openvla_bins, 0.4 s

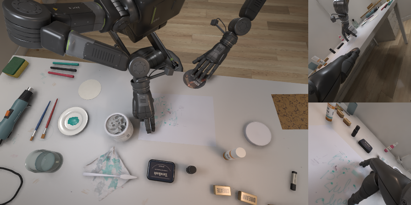R -18 54 654, 5 42 90, 11 90 -43, 96, tips 15 -15 122, 24 106 124, 6 109 124, -10 40 66, -21 39 59. L 247 -165 791, -14 56 82, 70 -53 48, 30, tips 56 -104 75, 27 -144 97, 4 -153 102, -18 -145 97, -40 -123 85. Camera 1381, -4 -40 -91

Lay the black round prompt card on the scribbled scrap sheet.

128 128 128 128 128 128 240 129 130 129 128 128 128 128 125 128 128 128 128 128 128 128 128 128 129 128 128 128 75 128 128 128 128 128 128 128 127 127 128 128 128 128 128 128
